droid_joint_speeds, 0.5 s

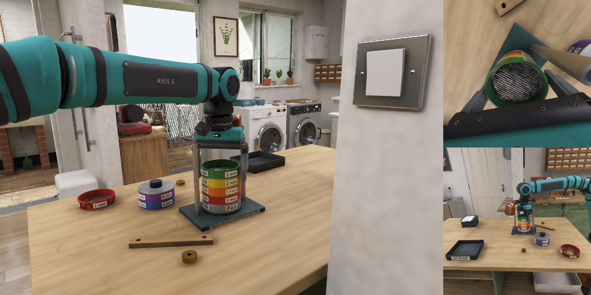R joints 1 22 71 0 86 -25, 883 -16 103, 0 0 -100, -40 92 0, 110. Base. Camera 324 -435 342, 78 58 -23, 59 -81 -2

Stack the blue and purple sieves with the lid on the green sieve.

[-0.05, 0.12, -0.61, 0.00, 0.50, -0.01, 0.00, 0.000, 0.000, 0.000]
